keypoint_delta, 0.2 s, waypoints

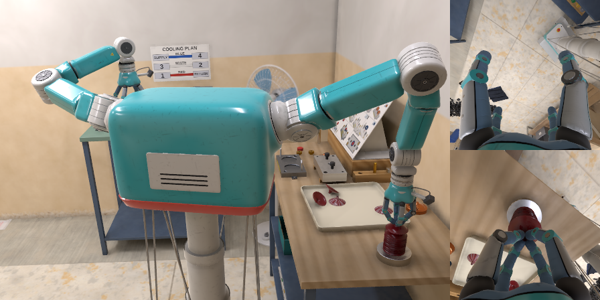R 481 669 1061, 0 100 -1, -98 1 20, 5, tips 0 -10 122, 10 0 121, 0 9 121, -9 0 121. L -370 398 1514, 0 100 0, 98 0 -21, 126, tips 0 73 123, 73 0 123, 0 -73 123, -73 0 123. Base. Camera 796, -2 37 93, 100 5 0

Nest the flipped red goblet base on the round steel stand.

R500511501495500500505500498t500503498i497500499m500498499r503500498 L500500500 B500500500
